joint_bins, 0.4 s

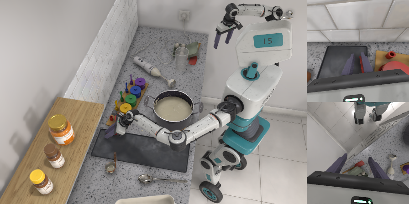R joints 147 45 -110 105 129 -100 75, 372 -215 1194, 7 -2 -100, 32 95 0, 85. L joints 74 76 -81 77 55 -54 -126, 570 660 933, 50 42 -75, 64 -77 0, 27. Torso joints 365. Base. Camera -235 1132 2320, 42 -47 -77, -75 -66 -1

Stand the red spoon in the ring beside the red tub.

128 128 128 128 128 128 128 169 129 117 130 126 106 87 185 54 128 128 128 128
